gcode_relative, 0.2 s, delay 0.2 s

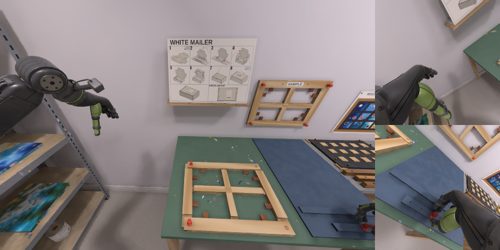R 321 -638 47, -1 0 -100, 100 0 -1, 24, tips 15 28 125, 24 66 125, 6 67 125, -10 40 66, -22 39 59. L 502 329 338, 1 0 -100, -100 0 -1, 96, tips 15 12 123, 21 -106 124, 4 -106 125, -13 -107 122, -28 -104 102. Base. Camera 110 3 591, 84 4 -54, 5 -100 0

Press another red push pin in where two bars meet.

T1 G91 G1 X-0.2 Y0.2 Z-0.6 A0.0 B0.0 C0.0 S24.0
